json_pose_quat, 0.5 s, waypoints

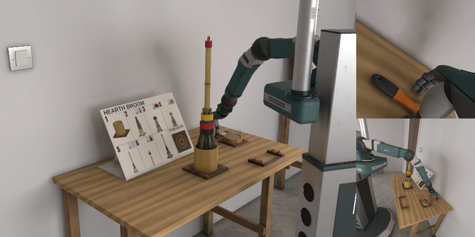R 727 156 18, 0 0 -100, 98 21 0, 57, tips 15 11 125, 21 83 125, 4 83 125. Base. Camera -1112 854 719, 92 -26 -30, -27 -96 0
{"arm": {"position": [0.727, 0.156, 0.018], "rotation": [0.001, 0.630, 0.777, 0.001], "gripper": 0.057, "thumb": [0.015, 0.011, 0.125], "index": [0.021, 0.083, 0.125], "middle": [0.004, 0.083, 0.125]}, "base": [0.000, 0.000, 0.000]}

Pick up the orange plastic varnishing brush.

{"arm": {"position": [0.724, 0.155, 0.015], "rotation": [0.002, 0.629, 0.778, 0.003], "gripper": 0.041, "thumb": [0.015, 0.018, 0.125], "index": [0.021, 0.073, 0.125], "middle": [0.004, 0.073, 0.125]}, "base": [0.000, 0.000, -0.001]}
